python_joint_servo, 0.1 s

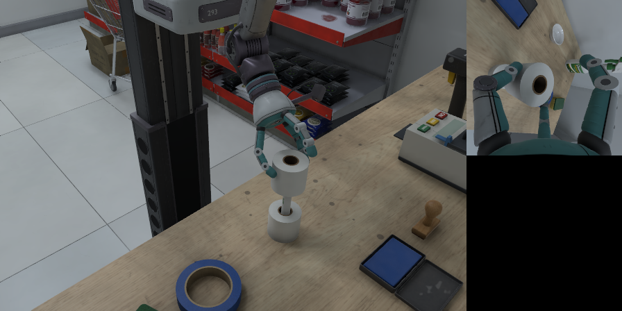R joints 15 73 130 -75 57, 458 -102 187, 76 -20 -62, 12 -89 43, 80, tips 0 -41 123, 51 30 123, -35 20 126. Torso joints 941. Camera 804 -549 627, -59 53 -61, 66 75 0
arm.servo_j([0.254, 1.272, 2.277, -1.311, 0.991])
arm.gripper.move(0.080)
arm.move_thumb(0.000, -0.041, 0.123)
arm.move_index(0.051, 0.030, 0.123)
arm.move_middle(-0.035, 0.020, 0.126)
torso.move(0.941)

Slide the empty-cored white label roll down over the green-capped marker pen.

arm.servo_j([0.251, 1.373, 2.203, -1.338, 0.992])
arm.gripper.move(0.065)
arm.move_thumb(0.000, -0.019, 0.118)
arm.move_index(0.052, 0.030, 0.123)
arm.move_middle(-0.010, 0.006, 0.119)
